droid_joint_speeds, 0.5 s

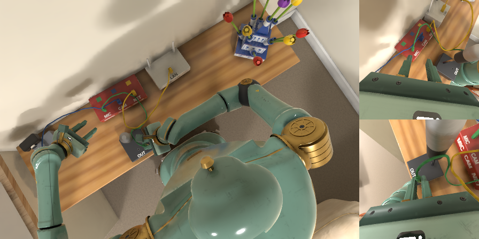R joints 39 10 -82 106 56 -79 32, 273 129 119, 9 53 -84, 98 -19 -1, 13. L joints 20 58 -30 101 109 -68 -35, 438 268 174, 25 -63 -74, -93 -37 0, 36. Torso joints 442. Base. Camera 205 26 1227, 7 -5 -100, -54 -84 0

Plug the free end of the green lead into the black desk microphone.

[-0.10, -0.06, 0.00, -0.14, -0.27, 0.42, -0.20, 1.00, 0.00, 0.00, 0.00, 0.00, 0.00, 0.00, 0.00, 0.67, 0.000, 0.000, 0.000, 0.000]
